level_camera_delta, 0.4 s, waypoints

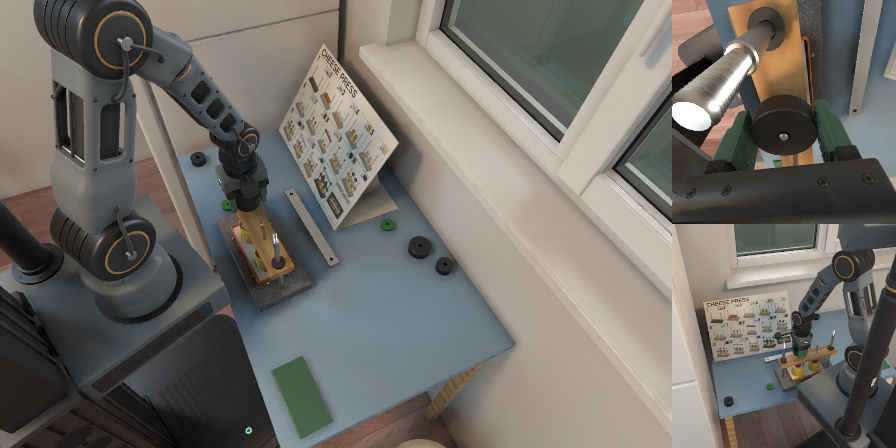R -176 780 632, -1 100 1, 88 0 48, 58. Base. Camera 965, 2 81 59, 100 -3 0

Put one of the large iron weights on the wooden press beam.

R500529501498500500490 B500500499
